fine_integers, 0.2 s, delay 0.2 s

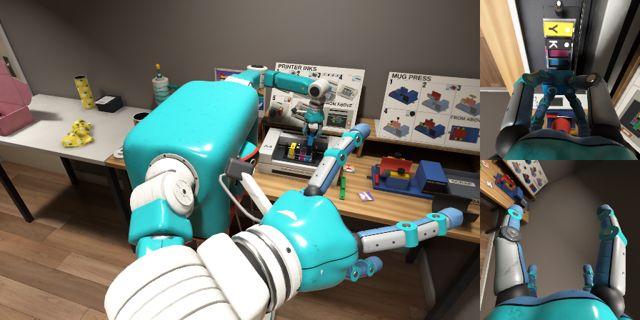R 360 -398 1455, 61 79 -10, 74 -53 41, 126, tips 0 -73 123, 72 0 123, 0 72 123, -72 0 123. L 295 504 1007, 0 1 -100, -69 72 1, 24, tips 0 18 121, 19 0 122, 0 -20 122, -20 0 122. Base. Camera 297 -640 1665, -23 78 -58, 96 27 -1
36046,-39836,145520,-16623,-13151,-18615,12610,0,-7258,12320,7240,0,12327,0,7238,12328,-7239,0,12327,29515,50443,100675,-11703,29144,118,2365,0,1754,12127,1925,0,12200,0,-1951,12234,-1998,0,12192,0,0,0

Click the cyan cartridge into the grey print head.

36040,-39844,145520,-16610,-13157,-18632,12610,0,-7253,12323,7235,0,12329,0,7235,12329,-7235,0,12329,29340,50234,100206,-11539,29101,-117,903,0,-1149,10022,-2375,-200,7899,-100,2349,7336,2402,-200,7792,2,-1,5
